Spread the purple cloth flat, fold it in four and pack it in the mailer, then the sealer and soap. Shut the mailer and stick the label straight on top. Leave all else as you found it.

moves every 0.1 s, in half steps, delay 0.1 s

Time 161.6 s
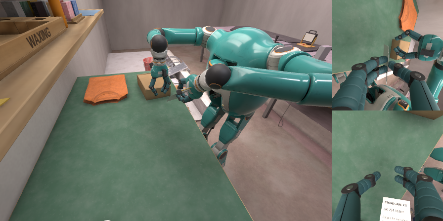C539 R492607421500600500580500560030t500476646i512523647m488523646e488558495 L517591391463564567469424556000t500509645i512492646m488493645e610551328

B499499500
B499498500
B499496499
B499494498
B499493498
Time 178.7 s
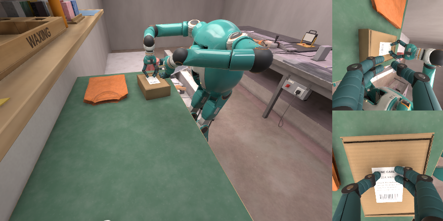C539 R473627511499600500593501537029t500476646i512523647m488523646e475568585 L495594457463558572474419552017t500518645i512484647m488484647e588555391

R513506473 Li500484500
R513506473 Lm500491500
R513506473
R512506471t500498501
R512506471
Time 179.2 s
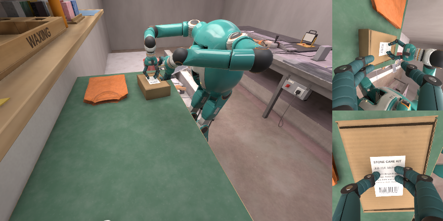C539 R475627504499600500593501537031t500475646i512523647m488523646e475568578 L495594457463559572474419552059t500538645i512463647m488463647e588555391

R512506471t500499501
R512506471
R514506471
R514506471t500499500
R513506473
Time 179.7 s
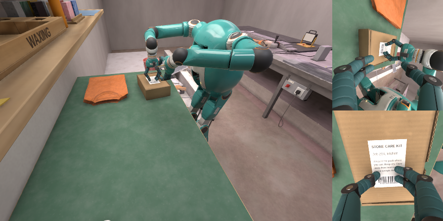C539 R478627496499600500593501536031t500475646i512523647m488523646e476569571 L495594457463559572474419552059t500538645i512462647m488462647e588555391

R513506475
R509496481t500499500
R505480490
R498462504t500501500
R493452520
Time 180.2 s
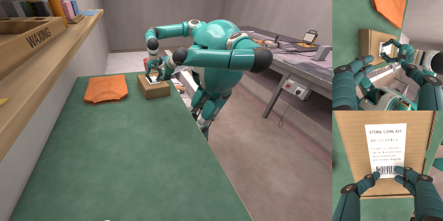C539 R481625491500600500593500537031t500475646i512523647m488523646e476568565 L495594457463558572474419552059t500538645i512462647m488462647e588555391

R490446539
R485436555
R482432565
R482430569
R483438561502500500500
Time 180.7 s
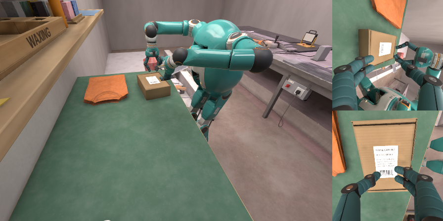C539 R477609503500600499593500537030t500476646i512523647m488523646e475559577 L495594457463558572474419552059t500538645i512462647m488462647e588555391

R487454547
R492472529
R497488510
hold
hold
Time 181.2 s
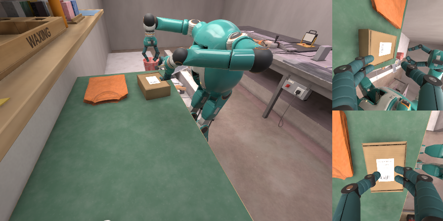C539 R475598514500600500593500537030t500476646i512523647m488523646e475554586 L495594457463558572474419552059t500538645i512462647m488462647e588555391

hold
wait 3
L502500500
hold
hold
hold
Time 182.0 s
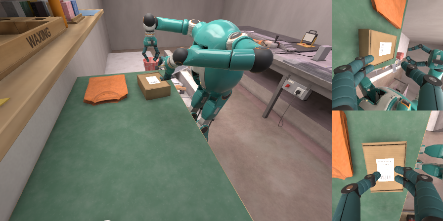C539 R475598513500600500593500537030t500476646i512523647m488523646e475554586 L495594457463558572474419552059t500538645i512462647m488462647e588555391

hold
hold
hold
hold
hold
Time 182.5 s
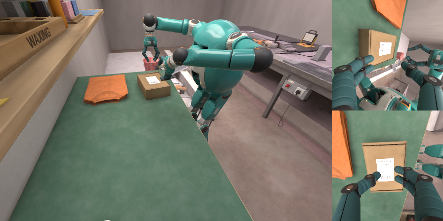C539 R475598513500600500593500537030t500476646i512523647m488523646e475554586 L495594457463558572474419552059t500538645i512462647m488462647e588555391

hold
hold
hold
hold
hold
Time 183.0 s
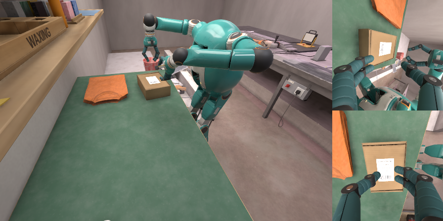C539 R475598513500600500593500537030t500476646i512523647m488523646e475554586 L495594457463558572474419552059t500538645i512462647m488462647e588555391

done
